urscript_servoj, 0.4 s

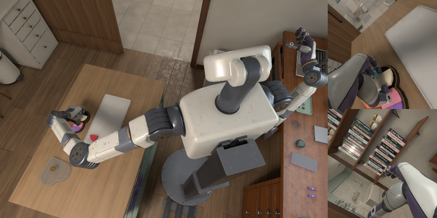R joints -6 15 75 137 77 -67 65, 348 -491 467, 87 48 9, 48 -88 3, 96, tips 15 -12 123, 21 106 124, 4 106 125, -13 107 122, -28 104 102. L joints -6 63 0 60 107 -56 -75, 414 623 33, 0 -1 -100, -87 49 0, 18, tips 17 -23 107, 17 -68 108, 6 -45 62, -10 -42 56, -22 -41 51. Torso joints 853. Base. Camera -196 283 1164, 43 -12 -90, -26 -97 1
servoj([-0.0961, 0.2549, 1.3168, 2.3875, 1.3367, -1.1667, 1.1300]) # right
rq_move(0) # right
set_thumb([0.015, -0.012, 0.123]) # right
set_index([0.021, 0.106, 0.124]) # right
set_middle([0.004, 0.106, 0.125]) # right
set_ring([-0.013, 0.107, 0.122]) # right
set_little([-0.028, 0.104, 0.102]) # right
servoj([-0.1062, 1.0957, 0.0070, 1.0399, 1.8667, -0.9801, -1.3073]) # left
rq_move(206) # left
set_thumb([0.017, -0.023, 0.107]) # left
set_index([0.017, -0.068, 0.108]) # left
set_middle([0.006, -0.045, 0.062]) # left
set_ring([-0.010, -0.042, 0.056]) # left
set_little([-0.022, -0.041, 0.051]) # left
set_torso([0.853])
set_base([0.000, 0.000, 0.0000])

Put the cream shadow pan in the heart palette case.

servoj([-0.0956, 0.2547, 1.3156, 2.3879, 1.3354, -1.1663, 1.1301]) # right
servoj([-0.0874, 1.0851, -0.0055, 1.0203, 1.8544, -0.9799, -1.3190]) # left
rq_move(247) # left
set_thumb([0.017, -0.029, 0.105]) # left
set_index([0.018, -0.062, 0.105]) # left
set_middle([0.006, -0.045, 0.063]) # left
